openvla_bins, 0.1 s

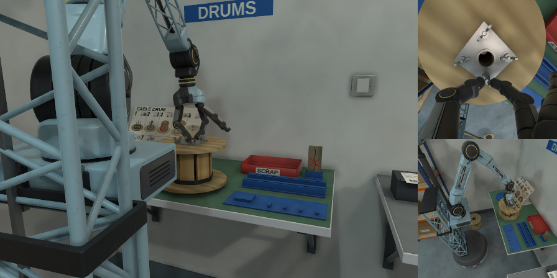R -60 -16 1118, 9 97 20, 98 -12 15, 9, tips 0 -17 176, 30 123 159, 0 15 178, -30 125 157. Base. Camera 1231, -1 -98 -20

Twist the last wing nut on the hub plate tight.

126 122 129 129 114 127 17 128 128 128 128 128 128 128 127 128 128 128 128 128 128 128
